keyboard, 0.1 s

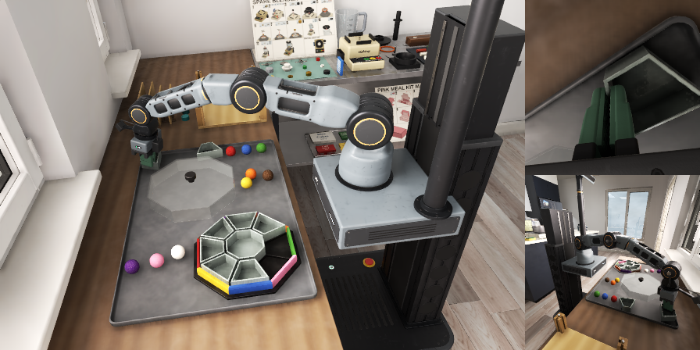R -401 716 1066, -17 98 5, 28 0 96, 3. Base. Camera 753, -3 59 80, 100 5 0

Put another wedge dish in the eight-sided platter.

> r11 x2
